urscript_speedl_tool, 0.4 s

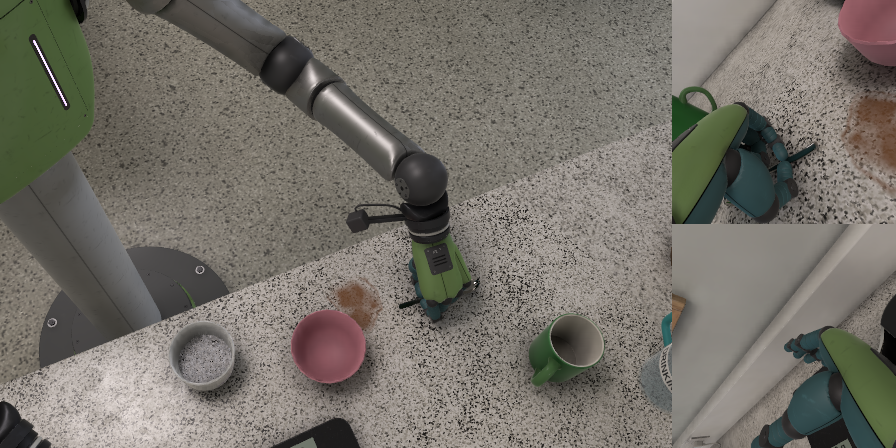R -107 651 13, 99 15 5, -2 42 -91, 96, tips 15 -12 123, 21 106 124, 4 106 125, -13 107 122, -28 104 102. L 198 955 351, 6 100 -4, -34 6 94, 0, tips 18 -36 106, 19 -53 107, 6 -44 67, -10 -41 60, -21 -41 54. Camera 954, 5 89 45, 100 -6 0

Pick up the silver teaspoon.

speedl(in_tool([0.000, 0.000, 0.000, 0.00, 0.00, 0.00]), a=5) # right
rq_move(0) # right
set_thumb([0.000, 0.000, 0.000]) # right
set_index([0.000, 0.000, 0.000]) # right
set_middle([0.000, 0.000, 0.000]) # right
set_ring([0.000, 0.000, 0.000]) # right
set_little([0.000, 0.000, 0.000]) # right
speedl(in_tool([0.019, 0.110, -0.006, 0.04, 0.04, 0.65]), a=5) # left
rq_move(255) # left
set_thumb([0.000, 0.000, 0.000]) # left
set_index([0.000, 0.000, 0.000]) # left
set_middle([0.000, 0.000, 0.000]) # left
set_ring([0.000, 0.000, 0.000]) # left
set_little([0.000, 0.000, 0.000]) # left
